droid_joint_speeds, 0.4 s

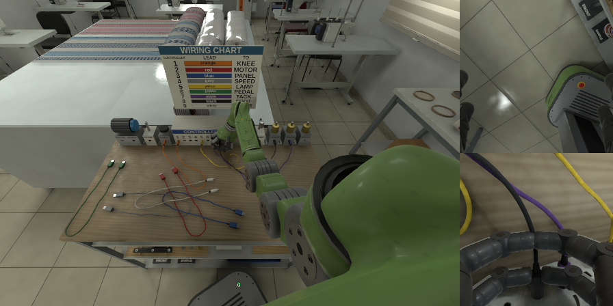R joints 19 35 15 51 164 117 65, 659 -296 30, 21 34 -92, 46 79 40, 0, tips 19 -6 129, 18 4 129, -18 11 129, -18 -11 129. L joints 54 -20 60 74 60 -148 118, 299 499 26, 0 0 -100, 38 -93 0, 126, tips 18 74 147, 18 -74 147, -18 -74 147, -18 74 147. Torso joints 722. Base. Head -30 50. Camera 102 -39 715, 56 -32 -76, -50 -87 0

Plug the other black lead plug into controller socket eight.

[0.00, 0.00, 0.00, 0.00, 0.00, 0.00, 0.00, 0.88, 0.000, -0.063, 0.031, 0.000, 0.087, 0.046, 0.000, 0.071, 0.042, 0.000, -0.069, 0.041, 0.00, 0.00, 0.00, 0.00, 0.00, 0.00, 0.00, 0.00, 0.000, 0.000, 0.000, 0.000, 0.000, 0.000, 0.000, 0.000, 0.000, 0.000, 0.000, 0.000, 0.000, 0.000, 0.000, 0.000, 0.00, 0.00]
